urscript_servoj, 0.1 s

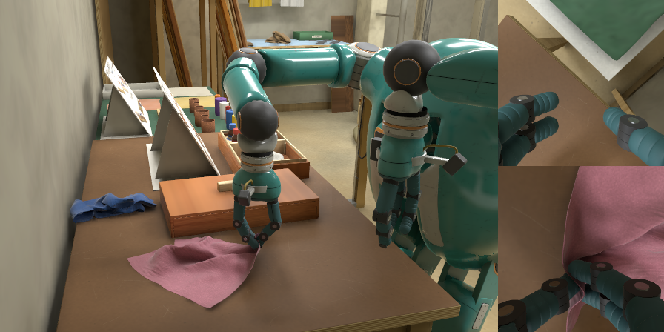R joints 104 34 -83 82 94 -82 115, 504 -9 52, 0 -1 -100, 71 -71 1, 0, tips 0 -7 146, 12 -2 146, -12 5 147. L joints 97 80 -67 114 -76 93 82, 428 253 172, 0 0 -100, 91 42 0, 37, tips 0 27 145, 12 -26 147, -12 -26 147. Torso joints 456. Base. Camera 928 692 502, -47 -81 -34, -86 50 0
servoj([1.8100, 0.5878, -1.4478, 1.4354, 1.6350, -1.4255, 2.0072]) # right
rq_move(255) # right
set_thumb([0.000, -0.007, 0.146]) # right
set_index([0.012, -0.002, 0.146]) # right
set_middle([-0.012, 0.005, 0.147]) # right
servoj([1.7009, 1.3986, -1.1614, 1.9975, -1.3325, 1.6205, 1.4372]) # left
rq_move(181) # left
set_thumb([0.000, 0.027, 0.145]) # left
set_index([0.012, -0.026, 0.147]) # left
set_middle([-0.012, -0.026, 0.147]) # left
set_torso([0.456])
set_base([0.000, 0.000, 0.0000])

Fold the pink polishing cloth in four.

servoj([1.8089, 0.5946, -1.4443, 1.5330, 1.6249, -1.4239, 2.0988]) # right
set_thumb([0.000, 0.020, 0.129]) # right
set_index([0.012, -0.020, 0.134]) # right
set_middle([-0.012, -0.017, 0.135]) # right
rq_move(182) # left
set_base([0.000, 0.000, -0.0002])
